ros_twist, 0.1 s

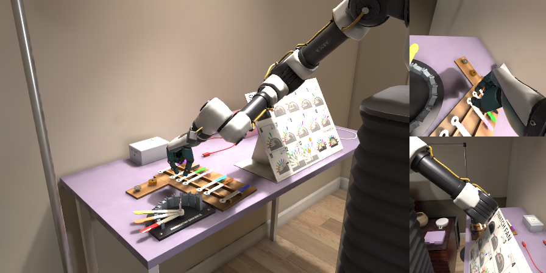R 293 -576 68, -8 -8 -99, 34 -94 5, 5, tips 15 32 124, 16 61 126, 6 44 74, -10 40 66, -22 39 60. Base. Camera 887 115 508, -67 -66 -34, -70 71 -1

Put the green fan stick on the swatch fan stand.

twist: {linear: {x: 0.000, y: 0.000, z: 0.000}, angular: {x: 0.00, y: 0.00, z: 0.00}}
gripper: {position: 0.005}
thumb: {thumb_x: 0.000, thumb_y: 0.000, thumb_z: 0.000}
index: {index_x: 0.000, index_y: 0.000, index_z: 0.000}
middle: {middle_x: 0.000, middle_y: 0.000, middle_z: 0.000}
ring: {ring_x: 0.000, ring_y: 0.000, ring_z: 0.000}
little: {little_x: 0.000, little_y: 0.000, little_z: 0.000}
cmd_vel: {linear: {x: 0.011, y: 0.016}, angular: {z: -0.36}}
